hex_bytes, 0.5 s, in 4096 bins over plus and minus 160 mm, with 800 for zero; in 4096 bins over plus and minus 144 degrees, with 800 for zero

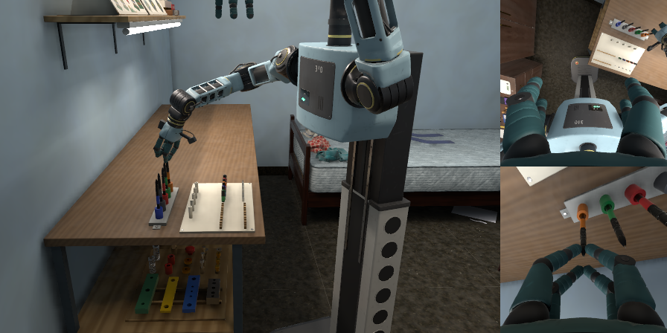R -310 472 1381, -39 91 13, -31 1 -95, 4, tips 18 -10 131, 19 10 131, -19 6 131, -19 -7 130. L -39 -6 1007, 0 100 0, -32 0 95, 112, tips 19 66 131, 19 -66 131, -19 -66 131, -19 66 131. Base. Camera 614, 0 35 94, 100 0 0

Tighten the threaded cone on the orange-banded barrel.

8018367FD7AF7FE74AEC080079A81B80086C81C80085A81780079D81A800800800800800800000800800800800800800800800800800800800800800800
